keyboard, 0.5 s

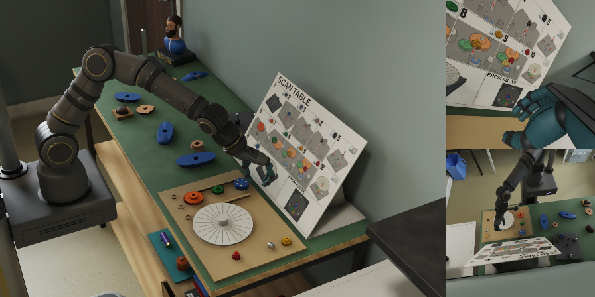R 90 914 1207, 5 100 4, 97 -4 -23, 25, tips 13 20 105, 20 59 105, 5 59 106. Base. Camera 1037, 0 56 83, 100 0 0

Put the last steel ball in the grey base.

> d23 f35 s95 k2 j2
